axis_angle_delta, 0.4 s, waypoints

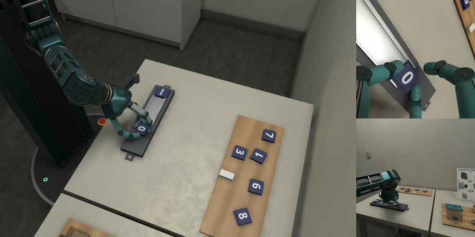R 376 15 792, 64 16 -75, 56 -77 31, 39, tips 0 -30 152, 20 12 151, -26 15 152. Camera 773 -390 1606, -32 49 -81, 83 55 0

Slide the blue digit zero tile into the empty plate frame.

position: 0.0 0.0 0.2; gripper: 4.0; thumb: 0.0 -0.1 0.0; index: 0.1 0.1 0.0; middle: -0.1 0.1 0.0
